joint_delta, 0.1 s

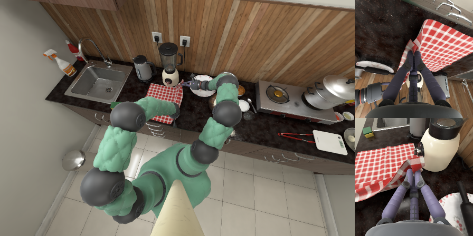R joints 50 31 46 55 74 58 7, 588 -454 155, 78 51 -38, 63 -62 46, 6. L joints -49 38 45 82 -54 22 98, 382 -233 141, 25 -16 -95, 2 99 -16, 4. Torso joints 388. Camera 26 -37 976, 35 -22 -91, -54 -84 0

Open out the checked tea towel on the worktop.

R566580474447477577484499 L448559556417463489594496
